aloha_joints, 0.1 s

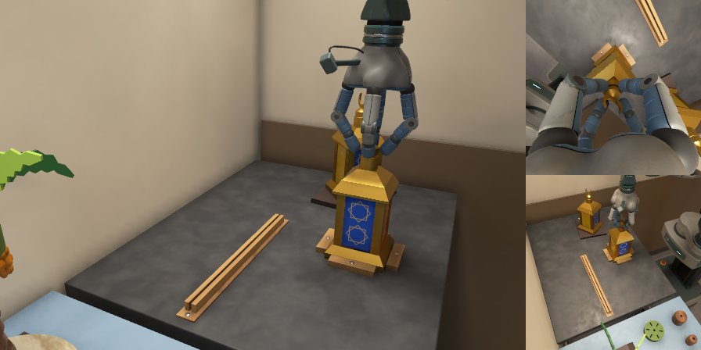R joints -68 100 15 81 -6 83 59, 463 -40 209, 1 1 -100, 10 -100 -1, 32, tips 0 -26 157, 25 0 158, 0 25 157, -25 0 157. Torso joints 492. Base. Camera 332 645 414, 41 -84 -36, -90 -44 1
[-1.194, 1.739, 0.269, 1.413, -0.103, 1.457, 1.029, 0.20, 0.000, -0.026, 0.157, 0.025, 0.000, 0.158, 0.000, 0.025, 0.157, -0.025, 0.000, 0.157, 0.492, 0.000, 0.000, 0.000]

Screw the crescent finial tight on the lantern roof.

[-1.208, 1.751, 0.284, 1.394, -0.109, 1.467, 0.573, 0.20, 0.000, -0.025, 0.157, 0.025, 0.000, 0.158, 0.000, 0.026, 0.157, -0.025, 0.000, 0.157, 0.492, 0.000, 0.000, 0.000]
